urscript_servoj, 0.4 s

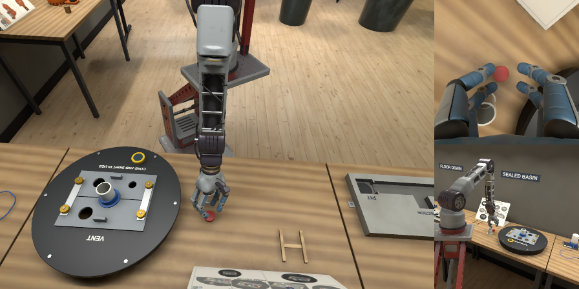R joints 34 52 118 -2 -13 53, 644 -312 76, 32 -21 -92, 4 -97 23, 35, tips 19 -25 146, 18 25 146, -18 25 146, -18 -25 146. Torso joints 564. Base. Camera 968 -509 836, -55 36 -75, 52 85 3
servoj([0.5954, 0.9148, 2.0585, -0.0325, -0.2265, 0.9324])
rq_move(185)
set_thumb([0.019, -0.025, 0.146])
set_index([0.018, 0.025, 0.146])
set_middle([-0.018, 0.025, 0.146])
set_ring([-0.018, -0.025, 0.146])
set_torso([0.564])
set_base([0.000, 0.000, 0.0000])

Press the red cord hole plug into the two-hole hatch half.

servoj([0.5909, 1.0288, 1.7490, -0.0054, 0.3406, 0.9092])
set_index([0.018, 0.026, 0.146])
set_base([0.000, 0.000, -0.0001])
